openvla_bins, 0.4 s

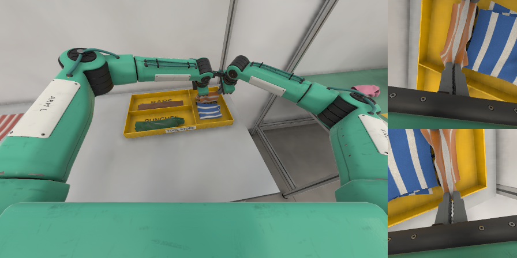R 148 -216 736, -17 18 97, -14 -98 16, 5. L 39 -203 725, 2 16 99, 15 98 -16, 2. Base. Head 0 52. Camera 1354, 0 -61 -79

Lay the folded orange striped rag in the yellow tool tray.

129 146 122 130 128 128 16 129 147 122 130 127 127 1 128 128 128 128 128
